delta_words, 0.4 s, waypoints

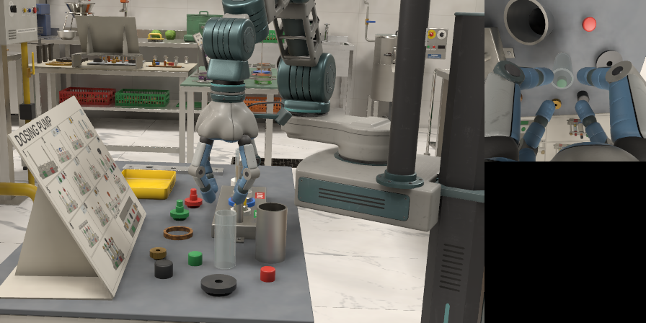R -22 318 1090, -1 100 0, -74 0 -68, 49, tips 0 -34 157, 34 0 158, 0 34 157, -34 0 157. Base. Camera 463, 1 24 97, 100 -3 0

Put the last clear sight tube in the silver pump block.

R right 2 down 54 away 5 tipright 1 close 1i500500500m500499500r500500500 B500500500
